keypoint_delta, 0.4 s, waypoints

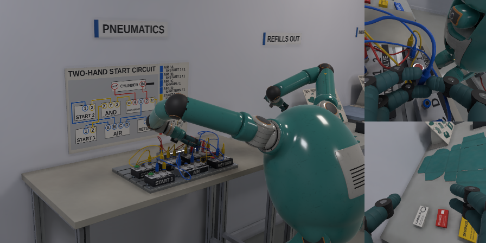R 530 413 2138, 30 42 86, 81 36 -46, 70, tips 0 -44 144, 12 43 146, -12 43 145. L 89 517 1694, 86 48 16, 30 -25 -92, 0, tips 0 10 130, 12 -12 132, -12 1 127. Base. Camera 1489, 0 24 97, 100 -2 0

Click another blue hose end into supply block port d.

R500500500504502498496498502t500501500i500500500m500500500 L496518475505491500505492500t500489493i500513493m500501499 B500500500
